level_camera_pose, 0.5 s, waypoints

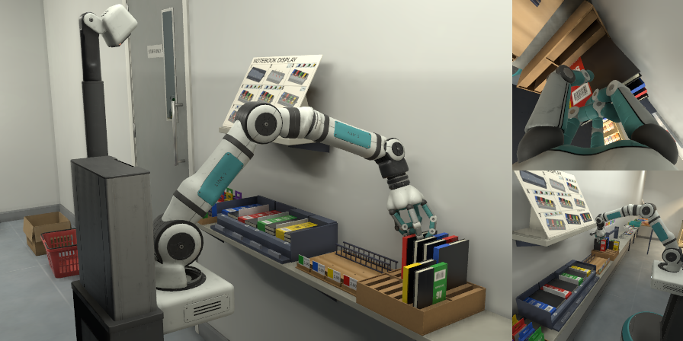R 439 472 1433, 29 92 -26, 48 -37 -79, 37, tips 0 -23 147, -15 4 116, 17 22 146, -16 22 147, 20 8 90. Base. Camera 637, 0 19 98, 100 2 0
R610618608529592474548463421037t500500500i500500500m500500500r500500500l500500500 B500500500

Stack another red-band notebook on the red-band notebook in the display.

R610618608529592474548463421003t500530487i497502496m487482491r512482491l500499504
